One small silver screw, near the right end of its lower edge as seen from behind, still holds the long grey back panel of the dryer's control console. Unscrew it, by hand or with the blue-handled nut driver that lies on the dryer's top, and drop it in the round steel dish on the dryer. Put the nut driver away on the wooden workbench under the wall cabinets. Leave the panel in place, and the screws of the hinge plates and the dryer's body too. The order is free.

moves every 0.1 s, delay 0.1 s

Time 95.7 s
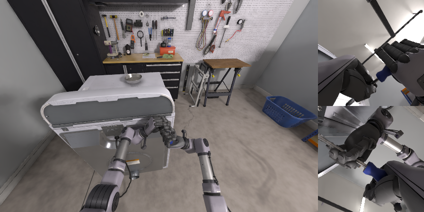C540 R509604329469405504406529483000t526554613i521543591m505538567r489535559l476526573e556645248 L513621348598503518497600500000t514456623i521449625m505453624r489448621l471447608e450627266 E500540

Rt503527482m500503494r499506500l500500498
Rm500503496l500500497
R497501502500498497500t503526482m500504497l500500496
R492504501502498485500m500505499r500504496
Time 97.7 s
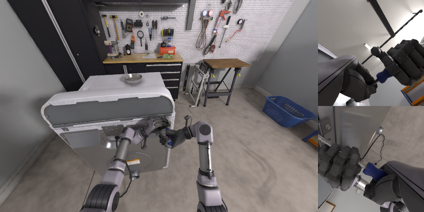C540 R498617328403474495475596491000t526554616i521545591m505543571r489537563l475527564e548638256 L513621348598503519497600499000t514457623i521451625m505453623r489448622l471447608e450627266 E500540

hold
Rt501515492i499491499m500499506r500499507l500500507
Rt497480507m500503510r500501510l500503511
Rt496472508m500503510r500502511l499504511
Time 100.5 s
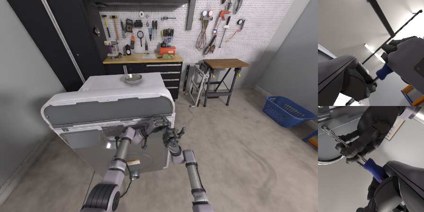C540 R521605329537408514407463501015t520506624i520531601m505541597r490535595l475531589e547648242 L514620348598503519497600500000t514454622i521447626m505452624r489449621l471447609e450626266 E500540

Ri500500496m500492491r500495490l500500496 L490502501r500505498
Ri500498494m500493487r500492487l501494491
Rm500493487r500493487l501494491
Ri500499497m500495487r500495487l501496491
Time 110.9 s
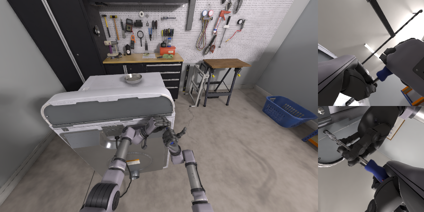C540 R521605331538409517408462500029t519495623i521539568m505539565r489533557l476525575e546648243 L514621348598503519497600500000t514455623i521448626m505454624r489450621l470446609e450626266 E500540

Ri500503496m500502499r500506502l500501495
Ri500503495m500503498r499507503
R502496503i500502495m500504497r499507503l500501495
Rt501508502i500502494m500503495r499507503l499502497
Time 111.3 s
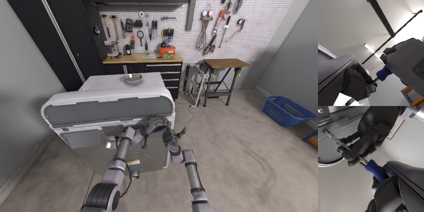C540 R521605331538409516408461500030t519495623i521540567m505540567r489535560l476526570e546648243 L513621348598503518497600500000t514455623i521448626m505454624r489450621l470446609e450626266 E500540

Rt503525502i500501493m500502493l500502496
Rt504536501i500501492m500501491l500502495
Rt504537498i500500491m500501490r500505499l500501495
Rt504538492m500501490r500504497l500501494
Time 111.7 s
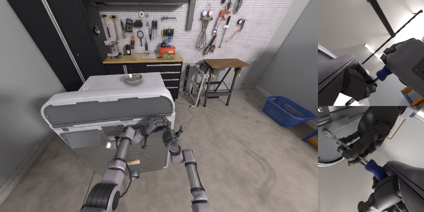C540 R521605331539409516408461500001t522524625i521539565m505541567r489536562l475529564e546647243 L513621348598503518497600500000t515455623i521448626m505454624r489450621l470446609e450626266 E500540

Rt504538485m500501490r500503495l500502495
Rt504534481i500504497m500501490r500502493l499502496
Rt503528481i500505499r500502493l499503497
Rt503525481i501506500l499504498
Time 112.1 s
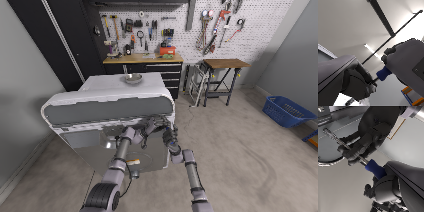C540 R521605331539409516408461500000t526556615i521539563m505540566r489535559l474531558e546647243 L513621348598503518497600500000t515455623i521448626m505454624r489450621l470446609e450626267 E500540

Rt502523481i501506501r500504496l499504499
Rt502521481m500501490r500505499l499504499
hold
hold
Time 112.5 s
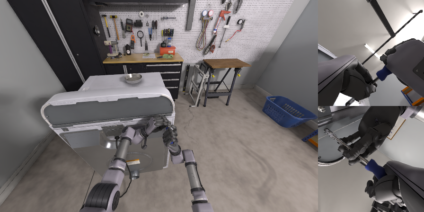C540 R521605331539409516408461501000t527563609i522541564m505537561r489536559l473536556e546648243 L513620348598503518497600500000t515454623i521448626m505453624r489450621l470446609e450626266 E500540

R496495500509503489500t502519482i500502498m500505505r500504499l500500496
R491493497516504478500i500502497m500506504r500505498l500500494
R487493495521503468500i500503496m500508503l500501493
R484493494522502462500t501519482i500503495m500508503
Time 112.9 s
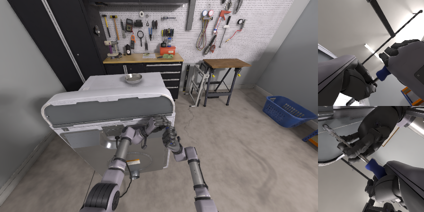C540 R518605329521402505402479499000t528564607i522540563m505539564r489537561l473536553e549646246 L513621348598503518497600500000t515455623i521448626m505454624r489449621l470446609e450626267 E500540

R481496495520501456500r500503495l500501497
R480498497516501455500t501519482m500508503r500503494l500500499
R487498500511502468500i500503500m500499493r500503498l500499504 Li498527486
Ri500505499m500500491r500506500l500499508
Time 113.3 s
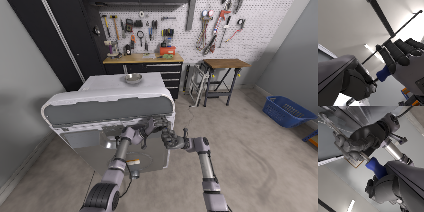C540 R508605326467407487406534496000t528563606i521539563m505541569r489534558l473536551e557644250 L513621348598503518497600500000t515455623i521448626m505454624r489449621l470446609e450626266 E500540

R499496502507504494500t501520482i501505500m500500491r499507502l500500508
Rm500501490r499507503l500502506
Rm500501490r499507503l499503501
R499497502507503493500r499507503l499503496
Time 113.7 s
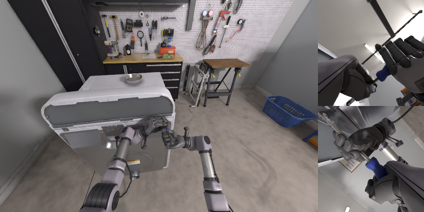C540 R508605325463408486407537496000t528564606i521539564m505537565r489534561l473536560e557643250 L513621348598503518497600500000t515455623i521449626m505454624r489449621l470446609e450626267 E500540

R493502501509503478500
R487506500512503462500
R486511500513503454500i500504499m500507503r500502493l500499495 Lt507461474
R487514501514503452500i500505499r500501491l500499494
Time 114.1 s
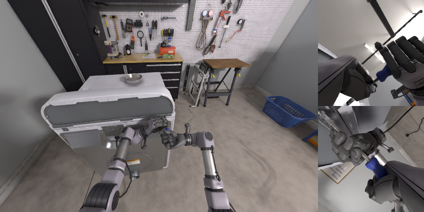C540 R503609324438424480423564497000t527564606i521539563m505535562r489536564l473537556e557642252 L513621348598503518497600500000t514455623i521449626m505454624r489449621l470446609e450626267 E500540

R490516502514503452500t501520481m500508503r500501491l500500493
R492516503513502455500i501506500m500508503r500502491
R495510503511501469500i501506501m500508503r500502493l499503498 Lt508460474i498525487
Rr500504496l499504501 Li498524488
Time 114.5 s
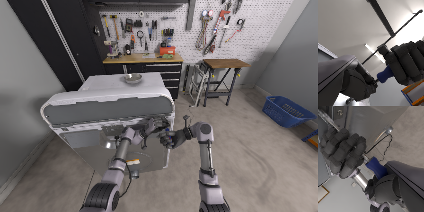C540 R498618324407473476471596505000t527563606i521539564m505540569r489532558l473535550e550638256 L513622348598503519497600500000t514456623i521450626m505454624r489449621l470446609e450626267 E500540

Rt502523478i500503498m500498492r499507503l500502505 Li498526486
Rt502525476i500504497m500498492r499507504l500501506
Rt500511494i500503496m500498491r499507504l500501506
R500497504507500497500t495478513m500500490r499507503l500502506
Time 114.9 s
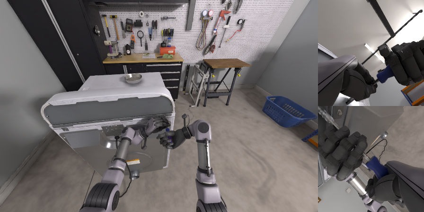C540 R498619324406478475476597505000t528565606i521540564m505541568r489532560l474534553e547637257 L513622348598503519497600500000t514456623i521450625m505454623r489449621l470446609e450626267 E500540

Rt494473511i500503495r499507503l499504504
Rt494467511i500502495m500500490r499508503l499506503
Rt495464508l499505501
Rt496467504i500503496m500500490l499504499
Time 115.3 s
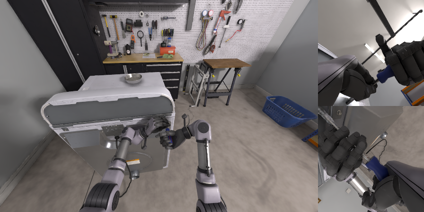C540 R498619324405478476476597505000t521533620i521539565m505539567r489533563l473536558e547637257 L513622348598503519497600499000t514456623i521450625m505454623r489449621l470446609e450626267 E500540

Rt497481501i500504497m500501490r499506501l499502495
Rt499494500i500504498m500501490r500505499l500501493
Ri500505499m500501490r500504498l500501493
R500497504
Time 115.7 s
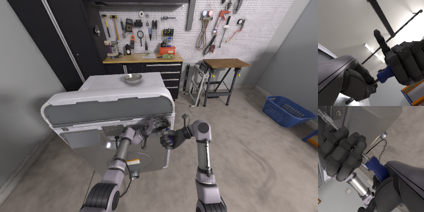C540 R498619324405479477477597505016t518509623i521540565m505538566r489533563l473535555e547637257 L513622348598503519497600500000t514456623i521450625m505454623r489449621l470446609e450626267 E500540

hold
hold
R501491508503505510500
R503485512499512523500
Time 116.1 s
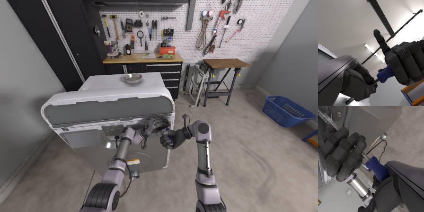C540 R498618324405478479476597506015t518510623i522542566m505538566r489532562l474534553e547637257 L513622348598503519497600500000t514456623i521450625m505454623r489449621l470446609e450626267 E500540

R508481512495512536500
R512479511494508546500i500499494m500504498r500504497l499503504
R518480510494504552500i500500492m500505499r500503495
R522483509495501554500m500505499r500502492l499504504
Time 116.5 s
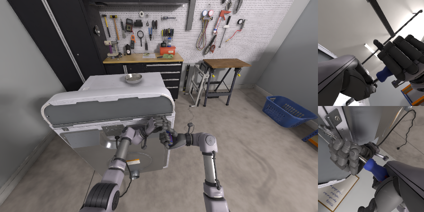C540 R502609327430429500429570502017t518510623i522542567m505540567r489535564l473535553e555645247 L513621348598503518497600500000t514455623i521449626m505454624r489449621l470446609e450626267 E500540

R524488509495501555500i500500491m500503496r500501491l499505503
R526492509495501556500i500500491m500500491r500501491 Lm500509495
R525496509495501555500r500501490l500501497
R522499508496501552500i500503498m500496494r500505500l501496496 Lt507461475i498528485
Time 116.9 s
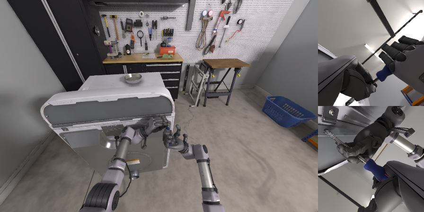C540 R515604330499401511400501499017t518509623i521539564m505543569r489534558l473540559e555649242 L513621348598503518497600500000t514455623i521448626m505454624r489449621l470446609e450626267 E500540

R514498507499501535500i500505499m500496492r499507503
Ri501505500m500498492r499507503l501496496
Ri500504497m500501491r499506500l500498495
R501495505504502502500i500502494r500503496l500499494
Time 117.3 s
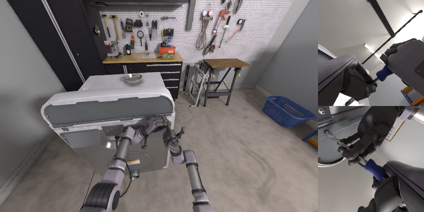C540 R521605331536408517407463501016t518509623i522542568m505538565r489538564l474535554e547648242 L513621348598503518497600500000t514454623i521448626m505454624r489449621l470446609e450625267 E500540

Ri500500492m500502493r500501492l500502497
hold
Rt500501501i500500495m500506505r500500494l500502505
Rt502517501i500501493m500507504r500501491
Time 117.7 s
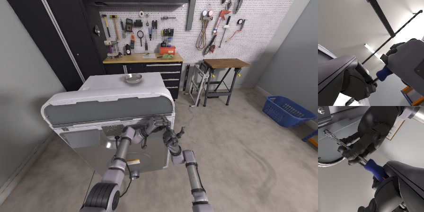C540 R521605331537409517407462500014t518510623i522541567m505536560r489537563l473535551e546648243 L513621348598503518497600500000t514454623i521448626m505454624r489449621l470446609e450625267 E500540

Rt504530500i500501492m500508504l500501506
Rt505537493i500500491m500508503r500502491l500502505
Rt505539485m500507502
Rt505537479i500500491m500504497r500504496l500502500
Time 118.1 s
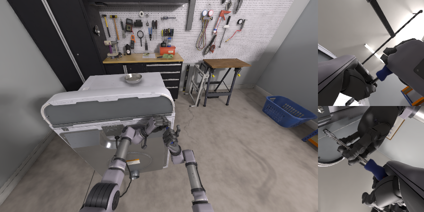C540 R521605331538409517408462500000t523543621i521541566m505542568r489535557l473537558e546648243 L513621348598503518497600500000t514454623i521448626m505454624r489449621l470446609e450626267 E500540

Rt504529480m500502493r500505500l500501495
Rt503522482m500500491r499506502l500501493
Rt503521482i500501492m500500491r499507503l500501493
Rt503521482m500500491r499507503l500501493
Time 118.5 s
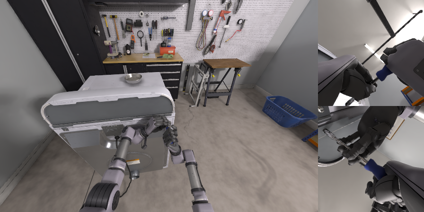C540 R521605331538409516408462500000t525561610i522541566m505542567r489536558l473537554e546648243 L513621348598503518497600500000t514454623i521448626m505454624r489449621l470446609e450626267 E500540

Rt503520482m500501491r499507503l500500496
hold
hold
R491494501511503480500
R482492496520504461500
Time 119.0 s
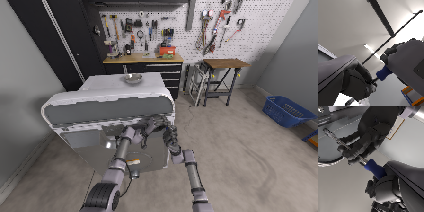C540 R521605331538409516408462500000t526563608i522541566m505541566r489536561l473537550e546648243 L513621348598503518497600500000t514454623i521448626m505454624r489449621l470446609e450626267 E500540

R479494494524503452500
R478498494524501451500t502519482i500501496m500500497r500501495l500499507 Li498528486
R478502496521500448500i500501495m500501497r500502492 Li498527486
R479507499517501447500t502519482i500501493m500504496r500502491l500499508
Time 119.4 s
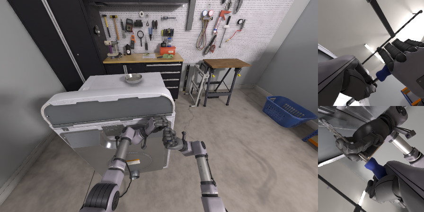C540 R511605326481402492402519496000t526563608i521541565m505538565r489535562l473536552e556645248 L513621348598503518497600500000t514455623i521448626m505454624r489449621l470446609e450626266 E500540

R481511500514501448500t503519482m500504497l500501506
R481514500513499448500t503520481i500501492m500505499l500501502
R485519501512499447500i500501492m500508504l499502497 Lt508460474
R490520502511499450500
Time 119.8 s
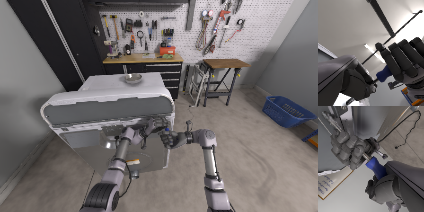C540 R501612324422441479439579503000t527563606i521540565m505535560r489534557l473536560e556641253 L513622348598503518497600500000t514455623i521449626m505454624r489448621l470446609e450626266 E500540

R494512503508499466500 Li498525487
Ri500504497m500504497r499507504l500501496
R500500503l500501495 Li498526486
R500500503506497496500i500503496m500503494r499507504l500501495
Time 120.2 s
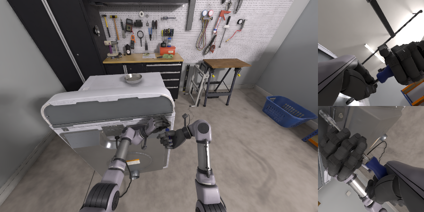C540 R498619324404481478479598507000t527563606i521539565m505538568r489533557l473536555e547637257 L513622348598503519497600500000t514456623i521450626m505455624r489448621l470446609e450626267 E500540

R499499503m500502494r499507504l500501496
Ri500502494m500502493l500501498
Rt500503501r499507503l500501500
Rt497471515i500502493m500503494r499507503l500500503
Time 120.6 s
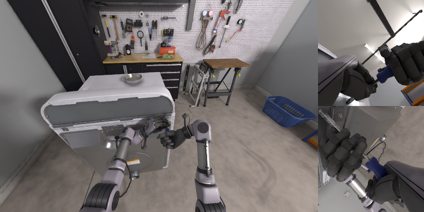C540 R498619324404482477480598507000t527563606i521540565m505537566r489533562l473537552e546636257 L513622348598503519497600500000t514456624i521450625m505455624r489449621l470446609e450626267 E500540

Rt496468515i500501493m500503495r499507502l500500505
Rt496465512m500504496r500505499l500500505
Rt496468505i500504497m500504497r500503495l500501505
Rt497475501i500505499l500501503
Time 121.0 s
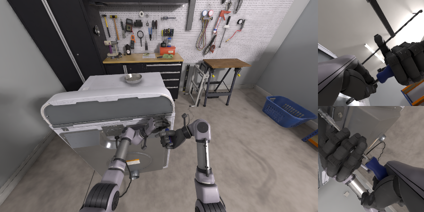C540 R498619324404483476481598506000t523531623i521537563m505537566r489535566l473536556e546636257 L513622348598503519497600500000t514456624i521450625m505455624r489448621l470446609e450626267 E500540

Rt498485500i501506502m500504497l500502500
Ri501507502m500504497l500502496
Rt500498500i501507502l500502494 Lr500505498
hold
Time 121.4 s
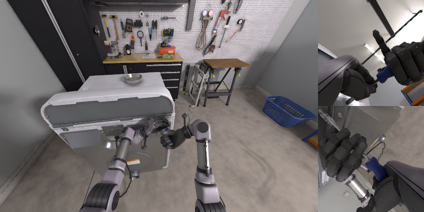C540 R498619324404483477481598507016t520507624i521539567m505537567r489534565l473536556e546636257 L513622348598503519497600500000t514456624i521450625m505455624r489449621l470446609e450626267 E500540

hold
R500492507502505510500 Lr500506497
R502486511498512524500i500499492l500500503
R507481512495512538500l500500505
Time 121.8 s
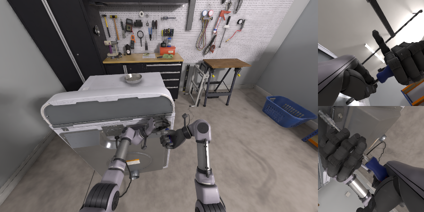C540 R498618324404478481476597506019t520507624i522544570m505537567r489534564l473537553e547638256 L513622348598503519497600500000t514456624i521450625m505455624r489448622l470446609e450626267 E500540

R512478511493508548500i500498491m500504496l500499507
R518479509493504553500m500503495r500502496
R521483508494502554500m500503494l500501500
R523487507494501556500m500502493r500502496l500502495 Li498527485
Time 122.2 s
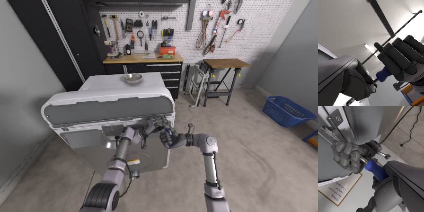C540 R503608328435424500424565502019t520506624i521541567m505540567r489536563l473535559e557646246 L513621348598503518497600500000t514455623i521449626m505455624r489449621l470446609e450626267 E500540

R524491507494500558500 Li498528485r500505498
R526495507494501558500m500502497r500502497l500500493
R525498507494501554500m500503497r500502496l500500493 Lm500509494
R516500506497502534500m500503496l500501494 Lt507461475
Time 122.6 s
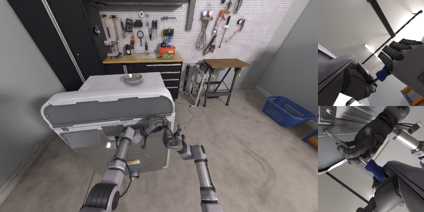C540 R516604330508401512400492499019t520507624i521541567m505539566r489536563l473536555e552648243 L513621348598503518497600500000t514455623i521448626m505454624r489449622l470446609e450626267 E500540

R508498505500502514500m500503494 Lt507461474i498528485r500506497
Rr500503496l500501499
Rl500502502
Ri500502496m500502498r500502496l500501504
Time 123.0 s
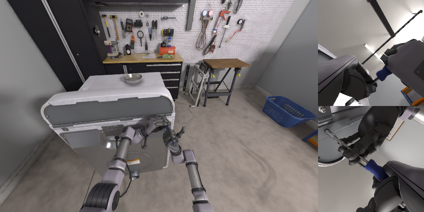C540 R521605331536408516407463500019t520506624i521541566m505539565r489536562l473536552e547648243 L513621348598503518497600500000t514454623i521448626m505454624r489450621l470446609e450626267 E500540

R500496504502502501500t502515501i500502495m500503498r500503494l500501505
Rt504533499i500501493m500504497r500502493l500501504
Rt504537497i500501492r500502493l500501502
R501496504t504538489i500501491r500502493l500501498
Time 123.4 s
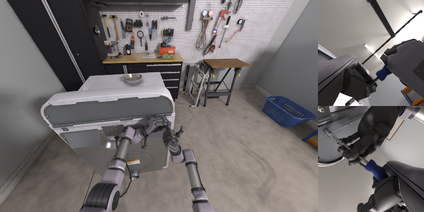C540 R521605331537408516407462500004t522521625i521541566m505539565r489536560l473536558e547647244 L513620348598503518497600500000t514454623i521448626m505454624r489449621l470446609e450626267 E500540

Rt504538481i500501491m500504496l500500494
Rt504531479r500503495l500501493
Rt503524480m500504496r500504497l500501493 Lt507461475
Rt502522481i500502493r500504498l499502494
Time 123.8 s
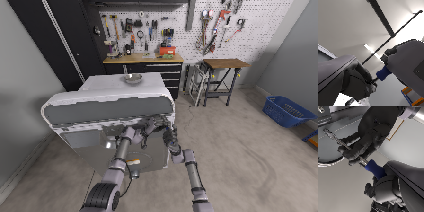C540 R521605331537408516407463499000t526558614i522540564m505539565r489535559l473536554e547647244 L513621348598503518497600500000t514454623i521448626m505454624r489449621l470446609e450626267 E500540

Rt502521481m500504497r500505499
Rt502520481l500502498
hold
hold
R491494500510503481500
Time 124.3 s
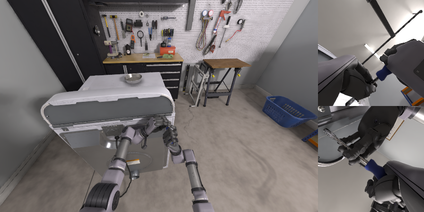C540 R521605331537408516407463500000t528563607i522541564m505539565r489536560l473537552e547648243 L513621348598503518497600500000t514454623i521448626m505454624r489449621l470446609e450626267 E500540

R482492496519504462500
R479494494523502453500
R478497493524500450500
R478501495521499449500t501519482i500502500m500502500r500501497l500499503
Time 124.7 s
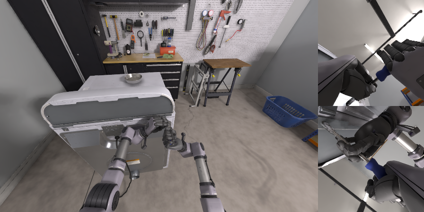C540 R512605327487401495401513497000t528564607i522540563m505538564r489537560l473537552e554646247 L513621348598503518497600500000t514454623i521449626m505454624r489449622l470446609e450626267 E500540

R478506497517499449500i500504500m500505501r500502495l501498505 Li498527486
R480511499514500448500t502520481m500507502r500503494l500498506
R483515500514501447500i500504498m500508503r500504496l500499505
R487518501514501446500r500505499l500501502
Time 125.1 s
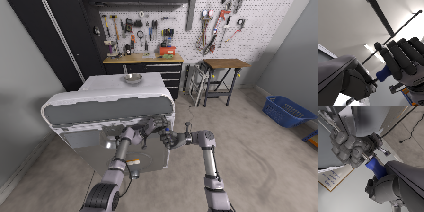C540 R502611324429433479432573500000t528564606i521539564m505538567r489533558l474534557e557642252 L513622348598503519497600500000t514455623i521449626m505454624r489449622l470446609e450626266 E500540

R490518502513501449500r499506501l499503497 Lt508460474
R494512503510500465500 Li498525487
hold
R497501503505498494500m500501491r500503496l500500495 Li498526486
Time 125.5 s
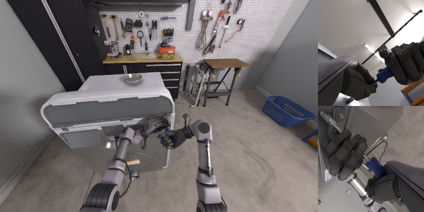C540 R498619324405481477479597508000t528564605i521540564m505540569r489536562l473537556e548637257 L513622348598503519497600500000t514456624i521450626m505455623r489449622l470446609e450626266 E500540

Ri500504497r500503494l500499494
Rm500501490r500502493l500499494
Rt500502502i500503496m500502492l500499496
Rt497472516m500503494l500499498
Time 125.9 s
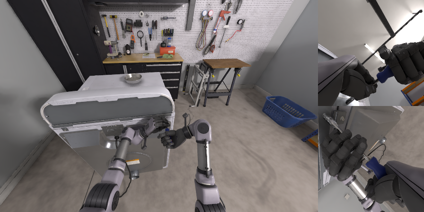C540 R498619324404485478482598510000t528564605i521540564m505537563r489534560l473536552e546637257 L513622348598503519497600500000t514456624i521450626m505455623r489449622l470446609e450626267 E500540

Rt497468516m500504498l500500501
Rt497466512m500506501r500504498l500500503
Rt497468505i500505499m500508503r500505499l500502505
R497499502t497473502i501506501m500508503r500505500l500502505
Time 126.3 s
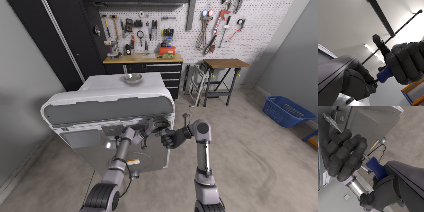C540 R498619324404485478482598510000t525528624i521539563m505537565r489534560l473536554e546637257 L513622348598503519497600500000t514456624i521450626m505455623r489449622l470446609e450626266 E500540

Ri501506501m500508503l500503503
Rm500507501l500502500
Rm500505499r500503495l500501497
hold
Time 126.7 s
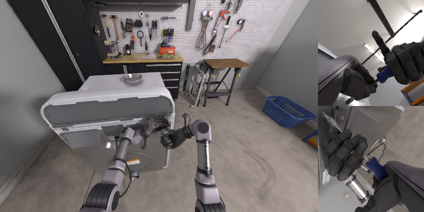C540 R498619324404484477482598509019t522506625i521541566m505540569r489536563l473537557e546636257 L513622348598503519497600500000t514456624i521450626m505455623r489449622l470446609e449626266 E500540

hold
R498494507499504511500
R499488510496511524500
R503484511493511534500
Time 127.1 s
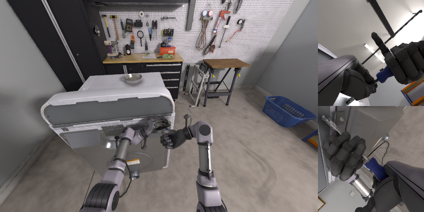C540 R498617325405473484472596508020t522506625i521541567m505540569r489535562l473537555e548638256 L513622348598503519497600500000t514456624i521450626m505455623r489449622l470446609e450626267 E500540

R508482511491507540500
R513484510492503542500
R514488508495500536500 Li498527485
R508493507498499523500i500499492m500499492r500503495l500498499 Li498528485
